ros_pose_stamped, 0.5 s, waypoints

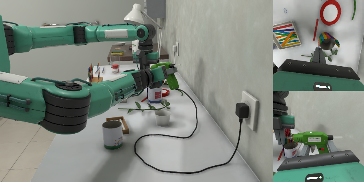R 735 241 181, 68 73 -3, 69 -62 37, 55. L 650 391 117, 0 -1 -100, 94 -35 0, 1. Base. Camera 636 -801 438, -3 95 -30, 100 2 -4
right_pose: {position: {x: 0.7347, y: 0.2412, z: 0.1813}, orientation: {x: -0.591, y: -0.406, z: -0.681, w: 0.153}}
right_gripper: {position: 0.0552}
left_pose: {position: {x: 0.6505, y: 0.3915, z: 0.1173}, orientation: {x: 0.822, y: 0.569, z: -0.005, w: 0.004}}
left_gripper: {position: 0.0007}
base: {forward: 0.0000, left: 0.0000, turn_left: 0.000}

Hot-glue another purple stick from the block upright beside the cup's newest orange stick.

right_pose: {position: {x: 0.7344, y: 0.2413, z: 0.1817}, orientation: {x: -0.590, y: -0.405, z: -0.682, w: 0.153}}
left_pose: {position: {x: 0.6529, y: 0.3950, z: 0.1097}, orientation: {x: 0.840, y: 0.542, z: -0.002, w: 0.002}}
left_gripper: {position: 0.0000}
base: {forward: 0.0001, left: -0.0001, turn_left: 0.000}
